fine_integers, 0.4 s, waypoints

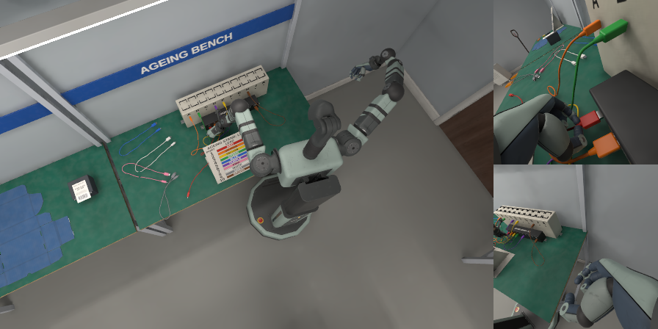R 443 -430 1154, -53 60 -60, 82 19 -54, 10, tips 14 23 91, 14 56 91, 5 37 62, -8 34 55. L 479 387 834, 33 1 -94, 38 -92 13, 0, tips 12 -30 90, 16 -43 92, 6 -38 53, -9 -36 47. Base. Camera -282 407 2523, 28 -10 -95, -26 -96 2
44341,-43040,115434,-15798,-15546,-566,1039,1434,2324,9050,1440,5567,9144,547,3679,6215,-832,3369,5524,47851,38697,83361,29741,6213,5029,0,1205,-3032,9023,1591,-4324,9160,579,-3772,5273,-860,-3584,4714,0,0,0

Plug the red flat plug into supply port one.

44430,-43021,115399,-15806,-15537,-543,1031,1440,2328,9050,1420,5541,9131,468,3681,6290,-834,3369,5533,49834,38870,83465,29720,6175,5118,9,1544,-4073,8526,1783,-3345,8561,576,-3776,5268,-856,-3525,4761,-14,-2,3
